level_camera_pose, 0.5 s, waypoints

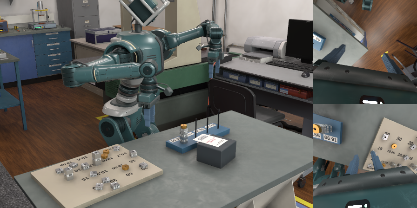R -33 517 1322, -1 100 0, -33 0 -94, 36. L 296 469 1877, 0 100 0, 41 0 91, 110. Base. Camera 678, 0 32 95, 100 1 0
R492629580499600500467500406036 L574617719500600500541500591110 B500500500

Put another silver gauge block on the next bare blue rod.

R451637554499600500519500402036
